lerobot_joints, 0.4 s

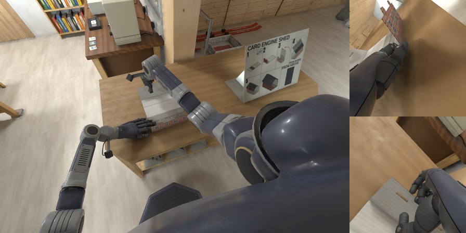R joints 9 49 -28 53 15 -66 12, 672 -154 852, -8 0 -100, 100 5 -8, 25, tips 16 17 106, 17 70 105, 6 44 74, -10 40 66, -22 39 60. L joints 22 27 -47 63 73 -68 -84, 459 -7 758, 2 -28 -96, -1 96 -28, 31, tips 55 -104 74, 27 -144 96, 4 -155 100, -18 -145 97, -39 -123 85. Torso joints 600. Base. Camera 93 -31 1448, 48 -25 -84, -45 -89 0
{"right_j1.pos": 8.5, "right_j2.pos": 49.0, "right_j3.pos": -28.2, "right_j4.pos": 52.7, "right_j5.pos": 14.7, "right_j6.pos": -65.8, "right_j7.pos": 12.1, "right_grip.pos": 26, "right_thumb_x.pos": 16.4, "right_thumb_y.pos": 17.1, "right_thumb_z.pos": 106.5, "right_index_x.pos": 17.2, "right_index_y.pos": 70.2, "right_index_z.pos": 104.9, "right_middle_x.pos": 6.1, "right_middle_y.pos": 43.7, "right_middle_z.pos": 74.4, "right_ring_x.pos": -9.9, "right_ring_y.pos": 39.9, "right_ring_z.pos": 65.8, "right_little_x.pos": -21.6, "right_little_y.pos": 39.2, "right_little_z.pos": 59.8, "left_j1.pos": 21.5, "left_j2.pos": 26.7, "left_j3.pos": -47.4, "left_j4.pos": 63.2, "left_j5.pos": 72.8, "left_j6.pos": -68.1, "left_j7.pos": -84.5, "left_grip.pos": 32, "left_thumb_x.pos": 55.3, "left_thumb_y.pos": -103.8, "left_thumb_z.pos": 73.9, "left_index_x.pos": 26.5, "left_index_y.pos": -143.8, "left_index_z.pos": 95.9, "left_middle_x.pos": 4.4, "left_middle_y.pos": -155.1, "left_middle_z.pos": 99.8, "left_ring_x.pos": -18.0, "left_ring_y.pos": -145.0, "left_ring_z.pos": 97.4, "left_little_x.pos": -39.5, "left_little_y.pos": -122.5, "left_little_z.pos": 85.2, "t1.pos": 599.9, "forward.pos": 0.0, "left.pos": 0.0, "turn_left.pos": 0.0}

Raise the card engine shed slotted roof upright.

{"right_j1.pos": 7.5, "right_j2.pos": 54.8, "right_j3.pos": -26.0, "right_j4.pos": 33.9, "right_j5.pos": 18.4, "right_j6.pos": -56.3, "right_j7.pos": 6.6, "right_grip.pos": 28, "right_thumb_x.pos": 16.5, "right_thumb_y.pos": 17.3, "right_thumb_z.pos": 105.9, "right_index_x.pos": 16.0, "right_index_y.pos": 75.5, "right_index_z.pos": 107.4, "right_middle_x.pos": 6.1, "right_middle_y.pos": 43.7, "right_middle_z.pos": 74.5, "right_ring_x.pos": -10.2, "right_ring_y.pos": 40.2, "right_ring_z.pos": 65.7, "right_little_x.pos": -21.4, "right_little_y.pos": 39.3, "right_little_z.pos": 59.9, "left_j1.pos": 20.2, "left_j2.pos": 27.7, "left_j3.pos": -48.8, "left_j4.pos": 62.1, "left_j5.pos": 69.2, "left_j6.pos": -67.3, "left_j7.pos": -80.8, "left_grip.pos": 16, "left_thumb_x.pos": 55.4, "left_thumb_y.pos": -103.7, "left_thumb_z.pos": 73.9, "left_index_x.pos": 26.6, "left_index_y.pos": -132.6, "left_index_z.pos": 107.1, "left_middle_x.pos": 2.3, "left_middle_y.pos": -140.1, "left_middle_z.pos": 115.1, "left_ring_x.pos": -18.5, "left_ring_y.pos": -137.1, "left_ring_z.pos": 105.8, "left_little_x.pos": -39.5, "left_little_y.pos": -122.0, "left_little_z.pos": 85.8, "t1.pos": 599.1, "forward.pos": 0.1, "left.pos": 0.0, "turn_left.pos": 0.0}
